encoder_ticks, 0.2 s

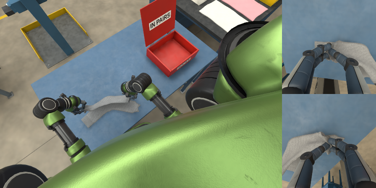R joints -18 -22 130 21 -73 148, 350 -94 99, 1 0 -100, -64 -77 0, 0, tips 0 -6 146, 12 6 147, -12 6 147. L joints 10 -9 119 40 -100 109, 414 208 98, 1 0 -100, 31 -95 0, 0, tips 0 7 146, 12 -3 148, -12 -3 146. Torso joints 673. Base. Camera 80 -25 852, 31 -16 -94, -47 -88 0
1840,1800,3523,2283,1216,3730,0,0,-6,146,12,6,147,-12,6,147,2159,1946,3404,2504,912,3287,0,0,7,146,12,-3,148,-12,-3,146,673,0,0,2048

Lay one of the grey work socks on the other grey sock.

1791,1733,3486,2276,1325,3729,0,0,26,124,12,-20,132,-12,-20,132,2188,1867,3392,2498,965,3213,0,0,-25,124,12,24,131,-12,20,132,673,0,0,2048
